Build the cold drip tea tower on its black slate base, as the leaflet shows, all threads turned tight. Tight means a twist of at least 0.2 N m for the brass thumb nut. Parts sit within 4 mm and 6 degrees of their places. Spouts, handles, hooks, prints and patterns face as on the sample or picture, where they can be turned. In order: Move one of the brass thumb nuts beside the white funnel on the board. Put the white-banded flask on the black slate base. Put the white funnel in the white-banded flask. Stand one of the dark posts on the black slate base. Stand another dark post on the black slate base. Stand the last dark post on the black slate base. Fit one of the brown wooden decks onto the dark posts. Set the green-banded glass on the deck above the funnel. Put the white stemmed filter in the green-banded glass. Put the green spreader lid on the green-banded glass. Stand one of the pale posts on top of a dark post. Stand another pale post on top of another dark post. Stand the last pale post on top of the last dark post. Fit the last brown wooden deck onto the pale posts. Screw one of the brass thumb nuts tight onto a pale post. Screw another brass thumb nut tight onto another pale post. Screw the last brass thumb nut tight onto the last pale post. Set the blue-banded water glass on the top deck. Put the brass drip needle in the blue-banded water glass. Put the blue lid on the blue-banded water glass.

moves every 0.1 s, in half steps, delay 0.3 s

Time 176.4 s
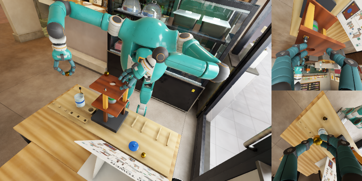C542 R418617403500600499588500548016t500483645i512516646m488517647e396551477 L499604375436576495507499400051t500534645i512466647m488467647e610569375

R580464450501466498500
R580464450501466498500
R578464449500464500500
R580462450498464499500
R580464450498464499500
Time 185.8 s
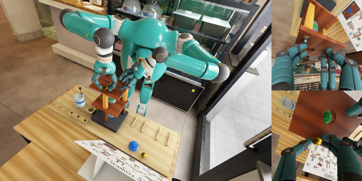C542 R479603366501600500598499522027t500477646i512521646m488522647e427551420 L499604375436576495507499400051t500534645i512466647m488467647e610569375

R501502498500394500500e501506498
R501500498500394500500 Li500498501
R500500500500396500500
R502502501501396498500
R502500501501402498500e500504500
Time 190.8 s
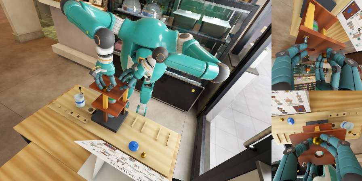C542 R480603366501600500412501547017t500483645i512517646m488516646e430538423 L499604375436576495507499400051t500534645i512466646m488467647e610569375

R500500500500498500500t500499500i500501500m500501500
R500500500500494500500t500498500i500502500m500502500
R500500500500482500500t500497500i500503500m500503500
R500500500500446500500t500497500i500503500m500503500 Li500499501
R500500500500412500500
R499502502500398500500t500498500m500502500e496512498
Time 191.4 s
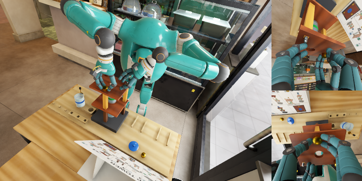C542 R480603366501600499410501544021t500481646i512519647m488518647e430538422 L499604375436576495507499400051t500534645i512467647m488467647e610569375

R499502502500394500500
R500500500500392500500
R500502500500392500500m500501500
R497500501500394500500e496508498
R497500501500394500500
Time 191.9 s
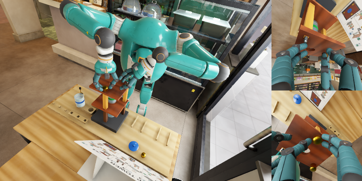C542 R480603366501600499405500470026t500478646i512522647m488521647e429541422 L499604375436576495507499400051t500534645i512467647m488467647e610569375

R498500499500392500500
R498498499500392500500
R498500499500394500500e498508499
R500500500500394500500
R498500499500394500500 Li500498500
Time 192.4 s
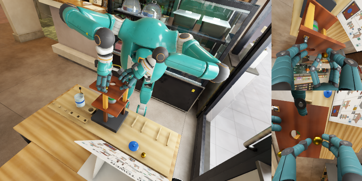C542 R479603366500600500485500401027t500477646i512522647m488522647e428545421 L499604375436576495507499400051t500534645i512467647m488467647e610569375

R498502499500392500500
R498502499500392500500e501506498
R500500500500394500500
R501500498500394500500
R499502497500394500500
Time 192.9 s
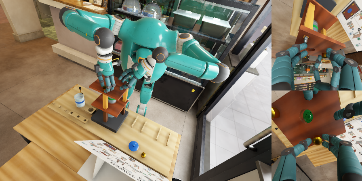C542 R479603366501600499576499435027t500477646i512522647m488522647e427549421 L499604375436576495507499400051t500534645i512466646m488467647e610569375

R499500497500394500500e502506496
R501500498500392500500
R501500498500392500500
R501500498500394500500 Li500499501
R501500498500394500500e501504498
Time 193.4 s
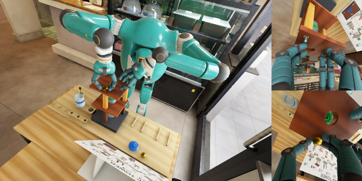C542 R479603366501600500595500530027t500477646i512522647m488522647e427551421 L499604375436576495507499400051t500534645i512466646m488467647e610569375

R500502500500394500500
R500500500500392500500
R503500499500392500500
R503500499500394500500e501502498
R500502500500400500500
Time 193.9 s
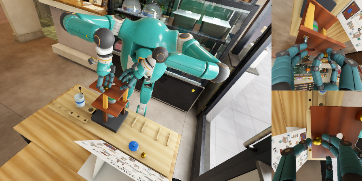C542 R479603366501600500525500597027t500477646i512522647m488522647e427553420 L499604375436576495507499400051t500534645i512466647m488467647e610569375

R500500500500438500500
R500500500500478500500
hold
hold
Rt500505500i500496500m500496500
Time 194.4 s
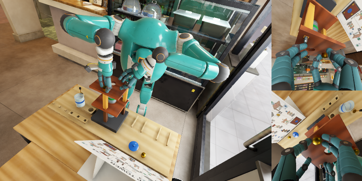C542 R480603366500600500449500586027t500477646i512522647m488522647e428555419 L499604375436576495507499400051t500534645i512466647m488467647e610569375

R501500498500502500500i500495500m500495500
Rt500505500i500495500m500495500
R500500500500502500500t500504498i500498499m500498499
Rt500508497i500495498m500495498
R498500499500508500500t500510496i500493497m500494497
R498500499500546500500m500494498
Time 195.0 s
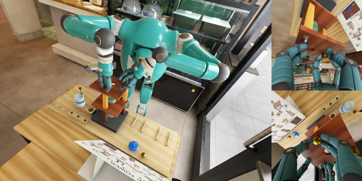C542 R480603365500600500450500586019t500481646i512518647m488518647e428555419 L499604375436576495507499400051t500534645i512466647m488467647e610569375

R498500499500586500500t500510496i500493498m500494498
R498500499500604500500t500511496i500492498m500493498e498488504
R497500501500608500500
R499498502500608500500
R499498502500608500500
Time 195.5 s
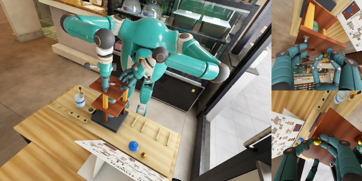C542 R479603365501600500491500600017t500483645i512517646m488517646e428555419 L499604375436576495507499400051t500534645i512466647m488467647e610569375

R500500500500606500500e501488503
R500500500500608500500t500509496m500494498
R499500502500608500500t500509497i500493498
R499500502500606500500i500494498m500495499e501490503
R502500501500608500500
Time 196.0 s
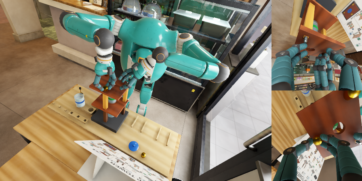C542 R479603365500600500580500559016t500483645i512517646m488516646e427552420 L499604375436577495507499400051t500534645i512466647m488467647e610569375

R502500501500608500500
R501500503501608498500t500508497e500488500
R502500501500608500500i500495498
R502500501502606501500t500507497m500496498
R502500501500608500500t500506498i500496499m500497499e504488502
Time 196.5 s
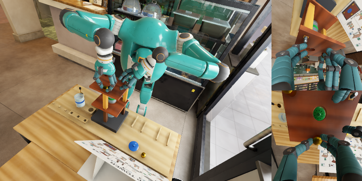C542 R479603366501600499593499463017t500483645i512517646m488517646e427550421 L499604375436577495507499400051t500534645i512466647m488467647e610569375

R502500501500608500500t500505498i500497499
R500498500500608500500t500506498i500496499
R501500498500608500500m500496499e504486502
R501500498500606500500
R501500498500608500500
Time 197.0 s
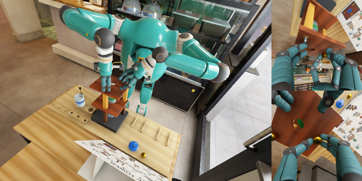C542 R479604366500600500517500401017t500482645i512517646m488517646e428547421 L499604375436577495507499400051t500534645i512466647m488467647e610569375

R501500498500608500500e504486500
R501500498500608500500
R501500498500608500500
R499500497500608500500e506484501
R499500497500608500500
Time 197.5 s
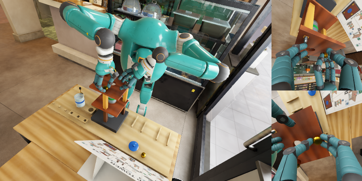C542 R480604366500600500425500434017t500482645i512517646m488517646e429544422 L499604375436576495507499400051t500534645i512466647m488467647e610569375

R501500498500608500500
R499500497500600500500
R499500497500562500500
hold
R500500500
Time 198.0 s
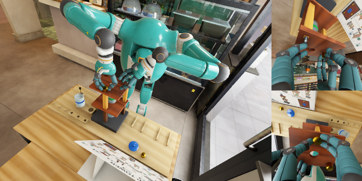C542 R480604366501600499402501520017t500482645i512517646m488517646e430540422 L499604375436576495507499400051t500534645i512467647m488467647e610569375

R500500500500500500500
hold
Rt500505498i500497499m500497499
Rt500502500i500499500m500499500
R500500500501498498500t500499500i500501500m500501500
R500500500500492500500t500498500i500502500m500502500
R500500500500482500500t500497500i500503500m500504500e502496501
R500500500500448500500t500497500i500503500
